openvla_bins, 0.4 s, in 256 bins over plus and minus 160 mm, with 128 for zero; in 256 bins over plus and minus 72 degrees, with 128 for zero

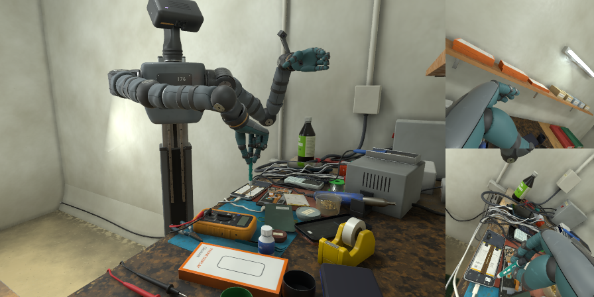R 80 30 839, 10 94 32, 67 -30 68, 1, tips 15 39 124, 25 55 126, 6 53 125, -10 43 56, -22 42 51. L 249 -271 885, -39 43 -81, -86 13 48, 96, tips 15 12 123, 21 -106 124, 4 -106 125, -13 -107 122, -28 -104 102. Camera 342, -1 -98 -22

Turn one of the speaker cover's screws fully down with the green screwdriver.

127 130 128 128 128 128 0 128 128 128 128 128 128 128 128 128 128 128 128 128 128 128 128 128 128 128 128 128 255 128 128 128 128 128 128 128 128 128 128 128 128 128 128 128
